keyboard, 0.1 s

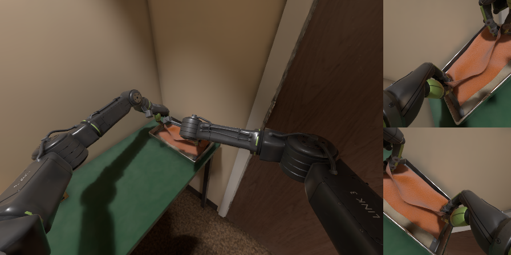R 28 509 467, -2 100 9, 44 -7 90, 0, tips 15 38 126, 25 50 125, 8 50 127, -10 43 56, -22 42 51. L -141 514 588, 3 100 5, -78 5 -62, 0, tips 16 -42 125, 24 -51 126, 6 -45 124, -10 -43 56, -22 -42 50. Base. Head 10 42. Camera 565, 0 67 74, 100 0 0

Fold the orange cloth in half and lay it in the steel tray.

R> f1 s1 L> a1 s1
